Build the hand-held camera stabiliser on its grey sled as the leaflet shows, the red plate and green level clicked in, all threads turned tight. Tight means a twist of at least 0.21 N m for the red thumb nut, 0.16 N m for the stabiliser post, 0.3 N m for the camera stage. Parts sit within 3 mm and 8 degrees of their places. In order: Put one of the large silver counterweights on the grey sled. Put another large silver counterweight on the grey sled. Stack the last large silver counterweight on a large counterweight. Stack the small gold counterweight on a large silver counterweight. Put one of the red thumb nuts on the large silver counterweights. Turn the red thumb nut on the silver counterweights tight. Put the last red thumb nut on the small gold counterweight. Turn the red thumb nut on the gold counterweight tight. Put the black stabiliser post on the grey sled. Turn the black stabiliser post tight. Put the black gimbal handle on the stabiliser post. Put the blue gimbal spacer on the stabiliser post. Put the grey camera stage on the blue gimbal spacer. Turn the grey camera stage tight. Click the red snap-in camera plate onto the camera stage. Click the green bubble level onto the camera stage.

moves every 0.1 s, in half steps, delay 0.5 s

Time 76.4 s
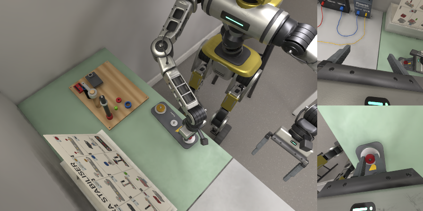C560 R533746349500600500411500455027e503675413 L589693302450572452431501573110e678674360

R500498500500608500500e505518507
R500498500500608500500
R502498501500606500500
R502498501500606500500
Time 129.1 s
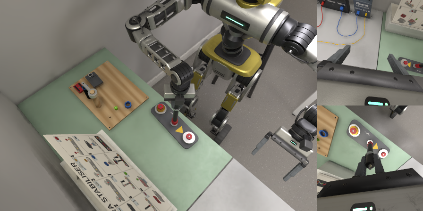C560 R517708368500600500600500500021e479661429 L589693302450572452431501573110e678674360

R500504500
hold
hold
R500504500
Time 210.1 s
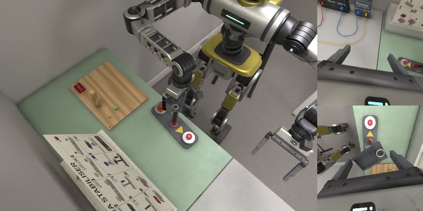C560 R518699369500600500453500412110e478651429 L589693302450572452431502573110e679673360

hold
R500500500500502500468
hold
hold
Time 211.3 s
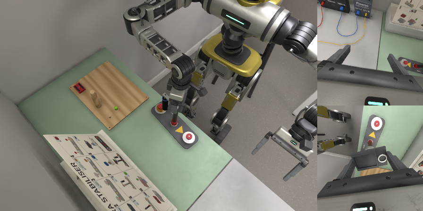C560 R518700369500600500463500407089e478652429 L589693302450572452431502573110e679673360

R500506500500598500500
R500506500500596500500
R500504500500596500500
R500504500500598500500
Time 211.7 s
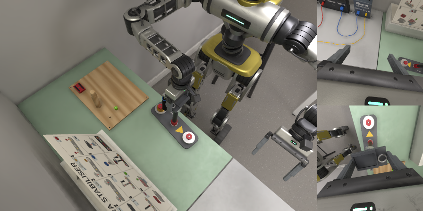C560 R518700369500600500420500440089e478653429 L589693302450572452431502573110e679673360

R500504500500598500500
R500504500500586500500
R502504501500566500500
R502504501500548500500
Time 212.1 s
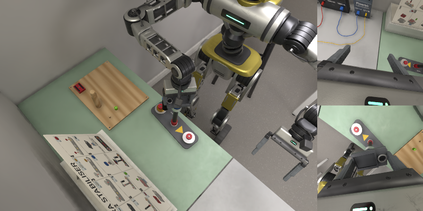C560 R518700369500600500400500508089e478653429 L589693302450572452431502573110e679673360

R501504498500532500500
R503504499500518500500
hold
hold
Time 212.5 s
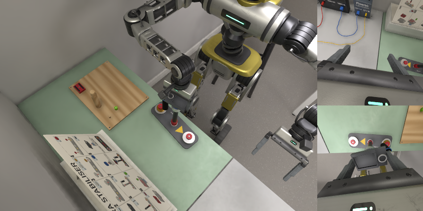C560 R517700369500600500425500567089e479654429 L589693302450572452431501573110e679673360

R502504501500506500513
hold
hold
hold
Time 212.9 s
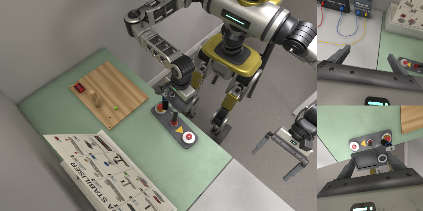C560 R518700369500600500438500578089e479654429 L589693302450572452431502573110e679673360

hold
hold
R496476491
R489452482500500500466
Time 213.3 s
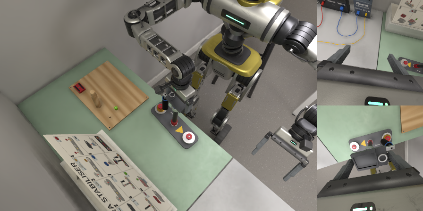C560 R518701369500600500439500580102e479655429 L589693302450572452431501573110e679673360

R473452478
R456466477
R434488494498498503500
R418508515493496508500
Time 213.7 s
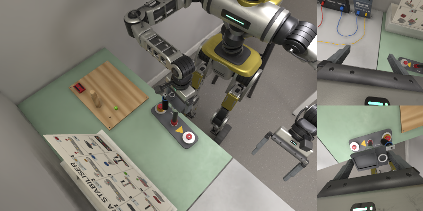C560 R517699368500600500440500580102e479654428 L589693302450572452431502573110e679673360

R405528538492496509500
R398540552492498509500
R395544558492498509500
R397544559494498510500
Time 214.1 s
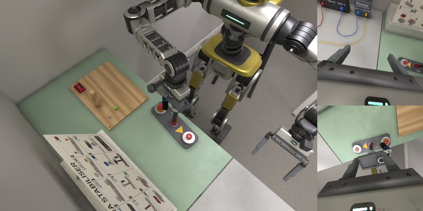C560 R508692364499600499440500580068e478649429 L589693302450572452431501573110e679673360

R397544559494498510500
R397544559492496509500
R396546560492496509500
R397546559492498509500
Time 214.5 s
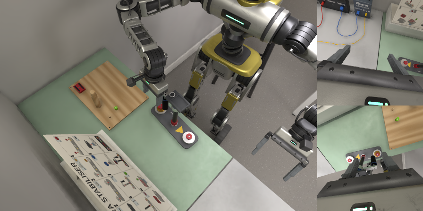C560 R487699374492599493438501578068e468653446 L589693302450572452431501573110e679673360

R397544559493498508500
R395542558493496508500
R395542558492496509500
R397544559492498509500
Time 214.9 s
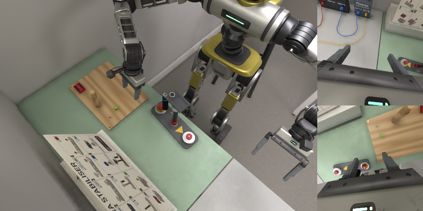C560 R464709387485598488436500577068e464657466 L589693302450572452431501573110e679673360

R398544557492498509500
R398544557492498509500
R394544559492498509500
R394546559492498509500
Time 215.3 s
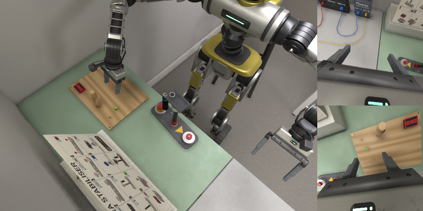C560 R441719400480596482434500575068e464659481 L589693302450572452431501573110e679673360

R403548548491496508500
R417550536491496508500
R443544518
R467536504
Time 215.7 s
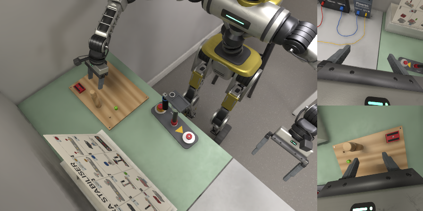C560 R419728413474594476433500574068e466661488 L589693302450572452431501573110e679673360

R485524494
R494516494
hold
R499504497
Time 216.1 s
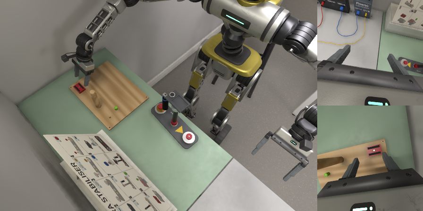C560 R401739422470591471431500572068e466666486 L589693302450572452431502573110e679673360

hold
R500500500
hold
hold
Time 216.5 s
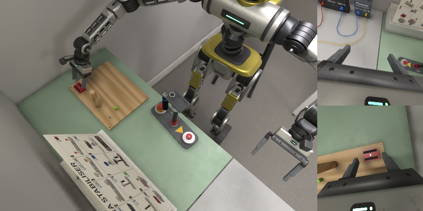C560 R399742421470591471431500572068e467668482 L589693302450572452431502573110e679673360

R494518494
R487534490
R487538486
R490528490
R496516495
hold
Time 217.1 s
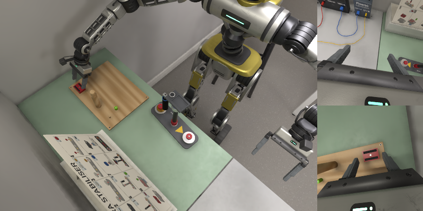C560 R399743421470591471431500572068e467669480 L589693302450572452431502573110e679673360

hold
hold
R500500500500500500474
hold
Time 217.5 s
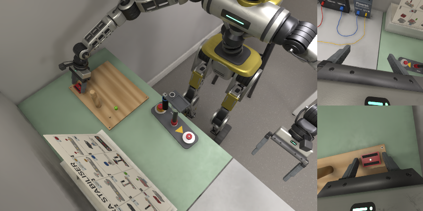C560 R396750418470591471431501572068e468673473 L589693302450572452431502573110e679673360

hold
hold
hold
hold
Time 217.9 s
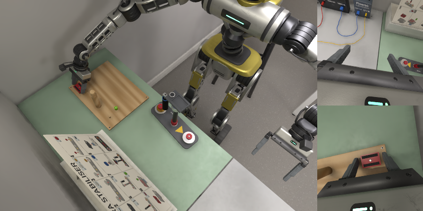C560 R396750419470591471431500572059e468673473 L589693302450572452431502573110e679673360

R505470499
R515440495
R540426486e488450558
R568428474500502500500
R592434468
R606436459
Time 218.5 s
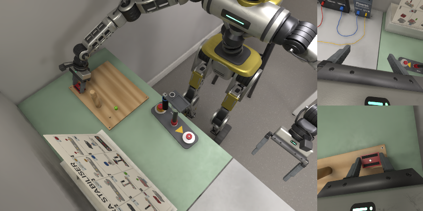C560 R397748418470591471431500572053e467672475 L589693302450572452431502573110e679673360

R612440458500502500500
R610444457
R607446458501502498500
R608444456499502497500
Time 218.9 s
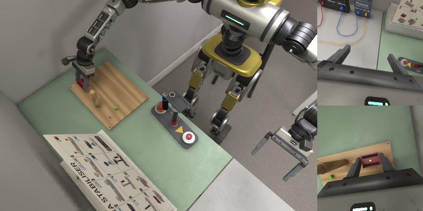C560 R410733414469591471432500573053e466662487 L589693302450572452431502573110e679674360

R608444456
R608444456500502500500e492488458
R608444456e490484448
R609444459501502498500
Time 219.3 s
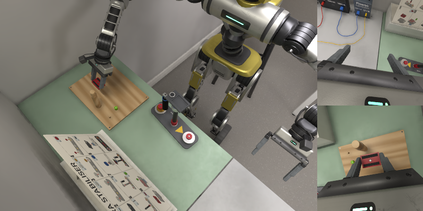C560 R434720405468591472433499574053e466659490 L589693302450572452431502573110e679674360

R609446459501502498500
R607446458500502500500
R607444458500502500500
R607444458501502498500
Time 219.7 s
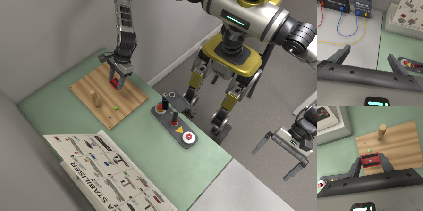C560 R457708395468590472434500575053e464656482 L589693302450572452431502573110e679673360

R607446458501502498500
R607446458500502500500e529454392
R604448460500502500500e541422401
R596456465500502500500e546418416
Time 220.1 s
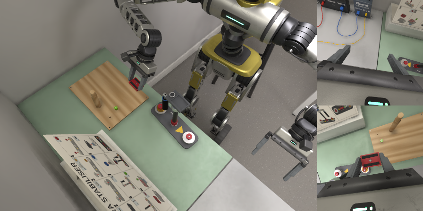C560 R480696387468590472435500576053e464654465 L589693302450572452431502573110e679673360

R584474470e545436434
R570490474501502498500e544458443
R556514479
R545532482
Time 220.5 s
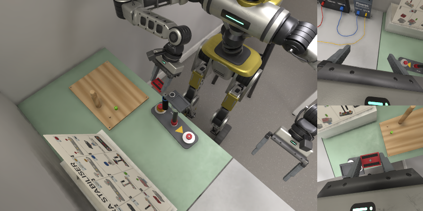C560 R503684378467591473436500577053e470644442 L589693302450572451431502573110e679673360

R530542487
R518542492
R509534496
R504520498
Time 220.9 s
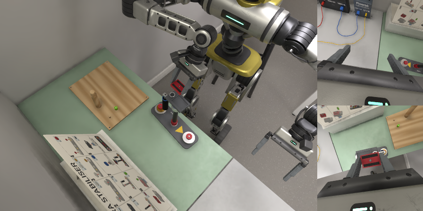C560 R519682372467591474438500578053e480635429 L589693302450572452431502573110e679673360

R503510499
hold
R500500500
hold
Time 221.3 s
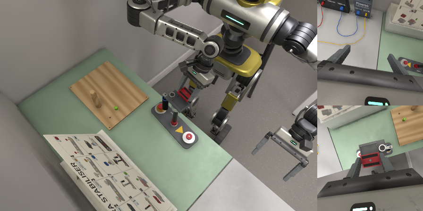C560 R524691370467591474438500578053e482639424 L589693302450572452431502573110e679673360

hold
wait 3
R487502490
R474504481
R472506480500498500500
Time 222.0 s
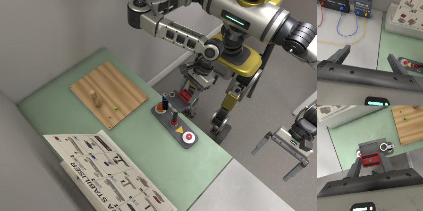C560 R524692370467591474438500578053e482640424 L589693302450572452431501573110e679673360

R478504485
R487502490
R494502494
R497502498
R498502499
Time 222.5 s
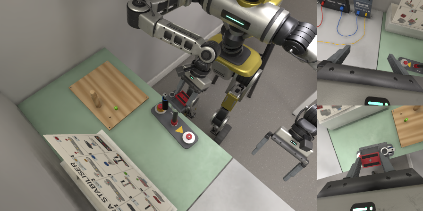C560 R520693366467591474437500578053e481640425 L589693302450572452431502573110e679673360

R500508500
R500514500
R500510500
R500504500
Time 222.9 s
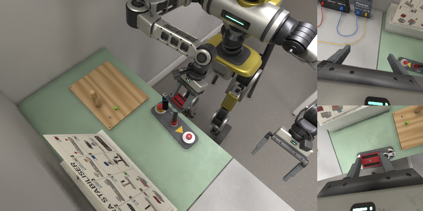C560 R518693365467591474437500578053e481641426 L589693302450572452431501573110e679673360

hold
R500504500500500500500
hold
R500510500
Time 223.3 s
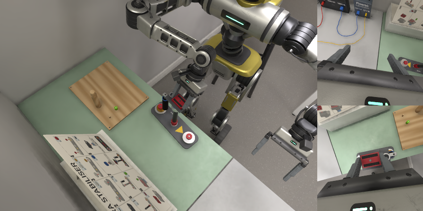C560 R518695365467591473437500578053e481642426 L589693302450572452431502573110e679673360

R500516500
R500522500
R500528500
R498528499
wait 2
R500520500
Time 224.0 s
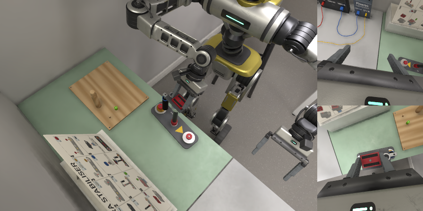C560 R518695365467590473437500578053e481642426 L589693302450572451431502573110e679673360

R500512500
R498502499
R500496500
R500494500
hold
R500494500
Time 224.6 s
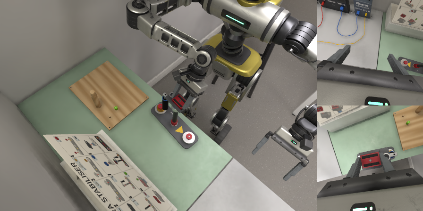C560 R518695365466590472437500578053e481642426 L589693302450572452431502573110e679674360

hold
hold
R500496500
R502498501
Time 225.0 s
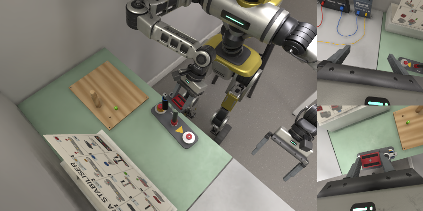C560 R518695365467591473437500578053e481642426 L589693302450572452431502573110e679674360

R502500501
hold
hold
R500500500500500500513
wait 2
